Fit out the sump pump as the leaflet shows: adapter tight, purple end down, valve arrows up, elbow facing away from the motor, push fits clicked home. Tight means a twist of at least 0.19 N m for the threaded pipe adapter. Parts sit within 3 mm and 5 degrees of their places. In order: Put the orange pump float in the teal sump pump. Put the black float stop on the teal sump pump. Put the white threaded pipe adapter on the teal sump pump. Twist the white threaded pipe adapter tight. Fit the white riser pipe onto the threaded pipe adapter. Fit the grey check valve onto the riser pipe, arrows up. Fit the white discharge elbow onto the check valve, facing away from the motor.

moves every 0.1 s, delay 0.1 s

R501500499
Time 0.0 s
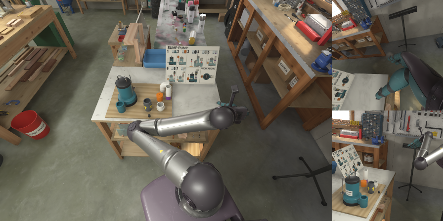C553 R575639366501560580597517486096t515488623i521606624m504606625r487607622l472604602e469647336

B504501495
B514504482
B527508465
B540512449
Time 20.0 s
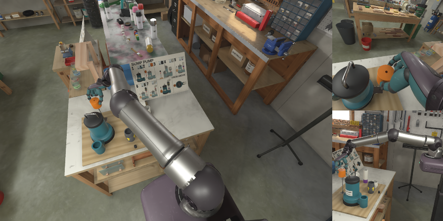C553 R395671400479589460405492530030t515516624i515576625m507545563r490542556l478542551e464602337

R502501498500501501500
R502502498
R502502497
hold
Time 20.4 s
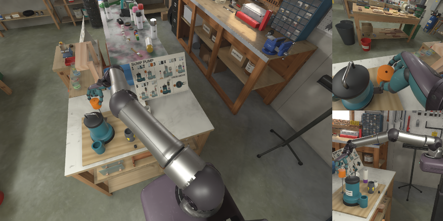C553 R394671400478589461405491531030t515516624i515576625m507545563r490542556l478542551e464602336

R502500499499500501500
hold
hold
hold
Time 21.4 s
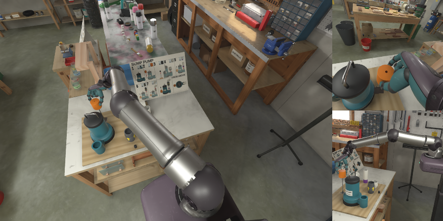C553 R395673399478589460405491531030t515516624i515576625m507545563r490543556l478542551e464603337

R502506499
R502505499
hold
hold
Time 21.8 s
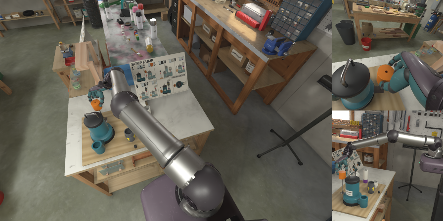C553 R395675399479589460405491531030t515516624i515576625m507545563r490543556l478542551e464604337

hold
R501509499
R501520499
R502533499
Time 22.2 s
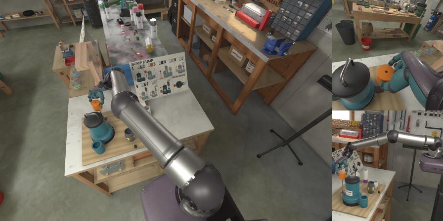C553 R395676399478589460405491531030t516516624i515576625m507545563r490543556l478542551e464605337

R502540499
R502542499501500501500
R502542499
R502538499
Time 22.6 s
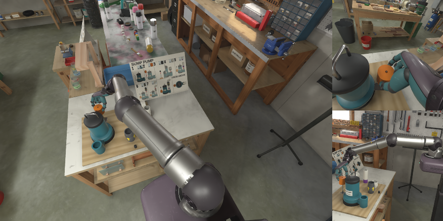C553 R395688399479589460405491531030t516516624i515576625m507545563r490543556l478542551e465613339

R501534498
R501529499
R501525499
R502519499
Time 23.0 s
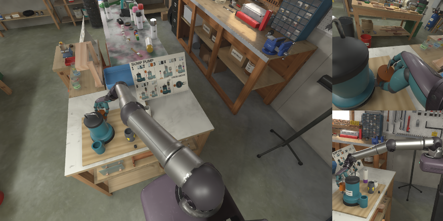C553 R395700399478589460405491531030t516516624i515576625m507545563r490543556l478542551e468623341

R502514499
R502508499
hold
hold
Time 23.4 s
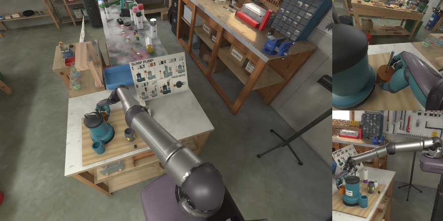C553 R395706399478589460405491531030t516516624i515576625m507545563r490543556l478542551e470630342

hold
hold
R502499498500499500500t501518497i502482497
Rt500506499i500494499
R502499499t500499500i500501500
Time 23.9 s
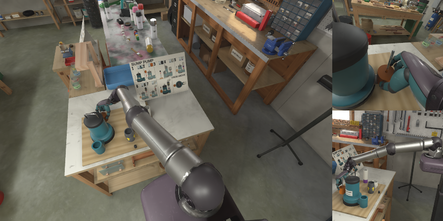C553 R394707399478589460405490530030t516516624i515576625m507545563r490543556l478542551e470630342

Rt500497500i500503500
Rt500495500i500505500
Ri500505500m500499505r500499502l500499501
Rt500498500m500499506r500498506l501498505
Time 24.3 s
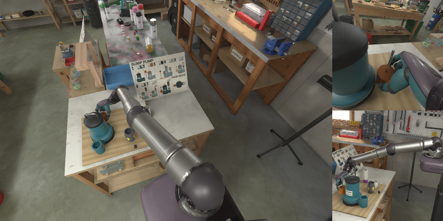C553 R395707399479589460405490530037t515511624i515581625m507545563r490543556l478542551e471631343

Rm500500506r500499504l500499504
Rm500500506l500499502
Rm500499505r500500502l500500502
R501499499
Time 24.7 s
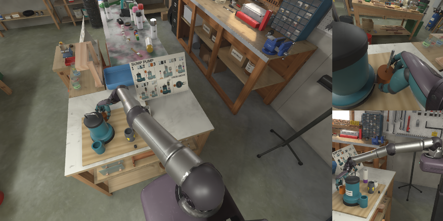C553 R395707399478589460405490530039t516510624i515583625m507544571r490541561l478540555e471631343

Rm500500502r500500502
Rr500500502l501500502
Rr500500502
Rr500500502
Rl500500501
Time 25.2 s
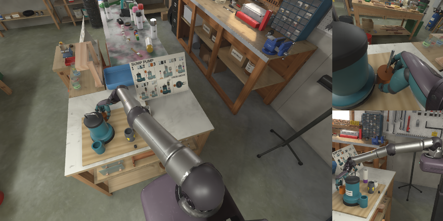C553 R394707399478589460405491530039t516510624i515583625m507544574r490541565l479540559e472632343

Rr500499501
Rr500499501
hold
R502498498
hold
R502498497
hold
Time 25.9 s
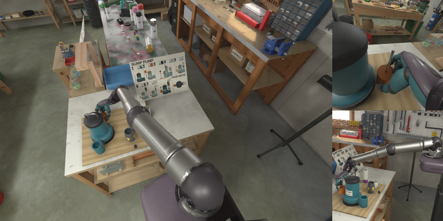C553 R394707399478589460405490530039t516510624i515583625m507544574r490540566l478540559e471631343

hold
hold
hold
R505489508t499499500i500501500
R508477517501500501500t499506500i500494500
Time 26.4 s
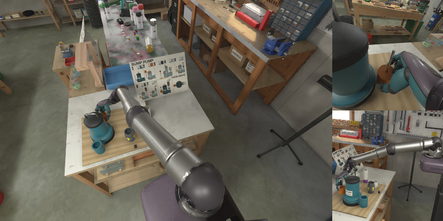C553 R394707399478589460405490530039t515510624i515583625m507544574r490540566l478540559e471630342

R510461522504498502500t499512500i500488500
R511451519507496503500t500511500i500488500
R510448508510494503500t500509500i500495500
R511452496512494504500t500502500i500496500
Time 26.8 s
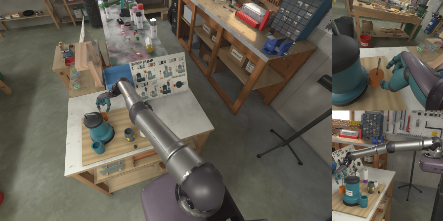C553 R397695406477590464405487527022t515521624i515572625m507544574r490540566l478540559e474628345

R514457486512493504500t500502500i500498500
R522463477513493504500t501502499i501496499
R530469468514492503500t500501500i500499500
R537476459515491503500t501505499i501495499
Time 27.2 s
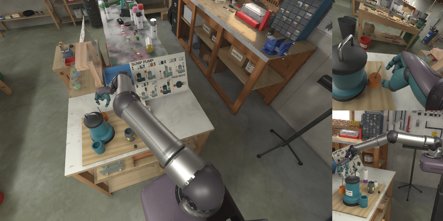C553 R402681403475594476404479517017t515524624i515569625m507544574r490540566l478540559e465605338

R542481453515490503500t501511498i501489498m500500497r500500497l501500498
R546486450515490502500t500499500i500501500m499500500r500500499l501500500
R548491450516490502500r500500501
R548498450516490501500t499494501m500500502
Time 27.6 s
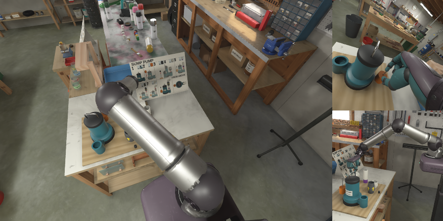C553 R415675388473596490404474503011t515528623i516565624m506544573r490540565l479539558e461584327

R547507450517489501500i499503501
R545517452517489500500e497484480
R544527454516490499500
R541535457516490499500
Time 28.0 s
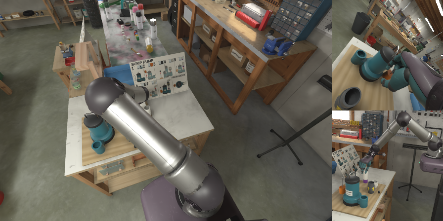C553 R430677373472596506405473486018t515524624i515570626m506544574r490540566l479540559e462572318

R539540459516491498500
R537541460516491498500
R536541462515491498500e485525500
R533539465514492498500
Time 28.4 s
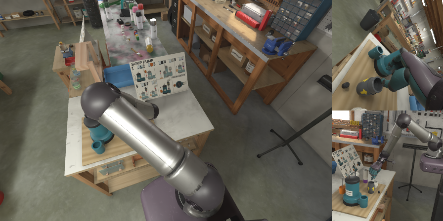C553 R442690360472594521406479472018t515524624i515570626m506544574r490540566l479540559e459574316

R530537468513492498500
R526534473511494498500
R522532478510494498500
R516529485508496498500
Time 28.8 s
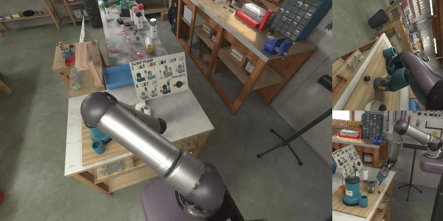C553 R452702350472590532409486462018t515524624i515570626m506544574r490540566l479539559e454584317

R510527491506497498500
R505519496
R503511498
hold
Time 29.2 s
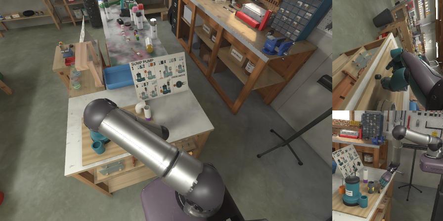C553 R455711348473589537410490458018t515524624i515570626m506544574r490540566l479540559e452593319

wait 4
R500500500
R500500501
hold
hold
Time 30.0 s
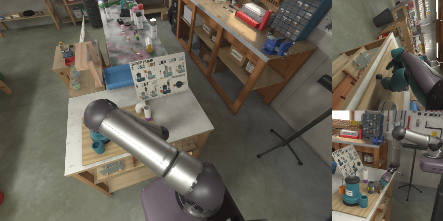C553 R455712348473589537410490458018t515524624i515570626m506544574r490540566l479540559e452594319

hold
R499507503
R496514506
R494520509500499501500e498521506
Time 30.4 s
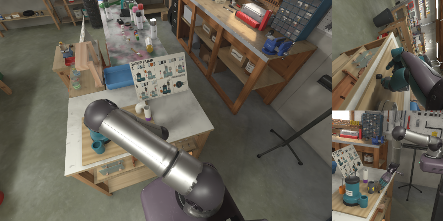C553 R454713349473589537410490458018t515524624i515570626m506544574r490540566l479540559e452594319

R494521509
R495518508
R496515506
R498509504
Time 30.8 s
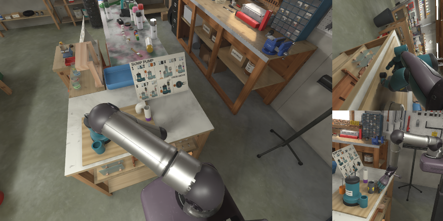C553 R452720351472589537410490457018t515524624i515570626m506544574r490540566l479540559e451601321

hold
hold
hold
Rt500504501i500494500
hold
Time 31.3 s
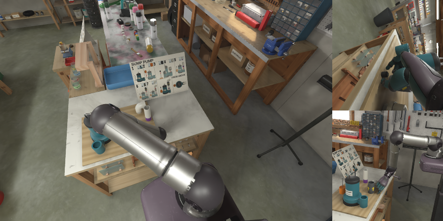C553 R451721352472589537410489457017t515524624i515570626m506544574r490540566l479540559e452603322

Rt500505500i500493500
Rt501506500i501493500
Rt501506500i501493500
Rt501505500i501494500
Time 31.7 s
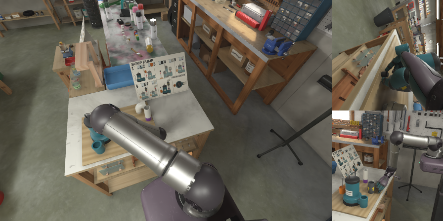C553 R451721352472589537410490457010t514529625i515563626m507544574r490540566l479540559e451603322

Rt501505498i501494498
Rt502512496i502487495m500500497r500500497l500500498
Ri502488495
Rt501510497i501491497m500500497r500500497l500500497
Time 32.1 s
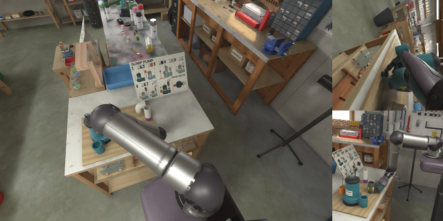C553 R451721352472589537410490457005t515531624i516559626m506544574r490540565l479540559e452603322

Rm500500497r500500497
Rm500500497r500500497l501501498
Rt501509498m500500497r500500497l501501498
hold
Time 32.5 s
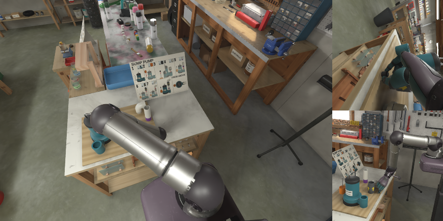C553 R451721352472589537410490457005t515532624i516559626m507544570r490540561l479540556e452603322

Rm500500497r500501497l500500498
R502493499500501500500
R501479499500502500500m500500497r500501498l500500498
R500463501500503500500
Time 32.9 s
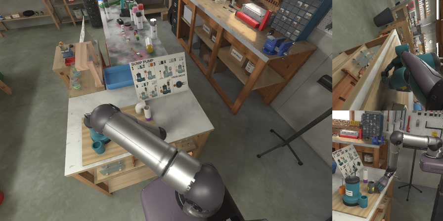C553 R451721352472589537410490457005t515531624i516559626m507544566r490541558l479540553e452603322

R498448504500504500500m500500497r500501498l500501498e503452482
R496441511500505500500e506445479
R492439520500506500500e510445478
R487443530499507500500m500501499r499502499e513450482
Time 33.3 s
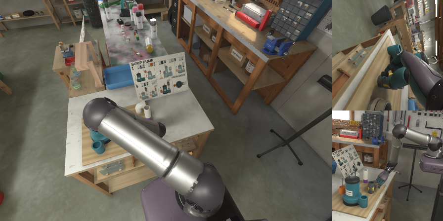C553 R451707354474589538409490461005t515531624i516559626m507544563r490542556l478541551e452589317

R482449539499507500500e514460487
R478456546499507500500e512470492
R476461551500507500500e510479496
R474464552500507500500e508487499
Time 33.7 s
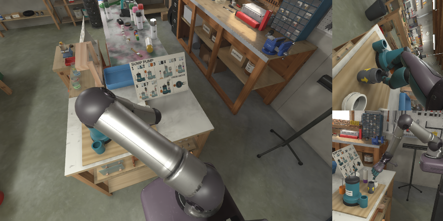C553 R445689365477589539406489468006t515531624i516559626m507545562r490543555l478542551e457574313

R469467551501507500500e505492499
R463471547501507500500e501498499
R454476542501507500500t501511497i502489496e497503498
R447482534500507501500t501513496i502487495e493509497
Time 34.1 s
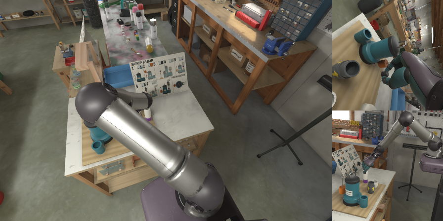C553 R435679383481589541403490476006t515531624i516559626m507545562r490543555l478542551e459571312

R442489527500507501500t502515495i503485494
R441494520500506501500t502517494i503484494
R443498515501506500500t502519494i503482493
R448499511501505500500t502519493i503481492
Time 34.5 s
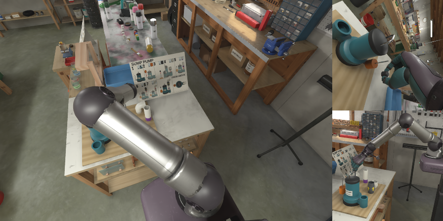C553 R419674393483589542402490483005t515532624i516558625m507545562r490543555l478542551e456574311

R454501509501505501500
R462504508501504501500
R470508506501503501500
R479509504
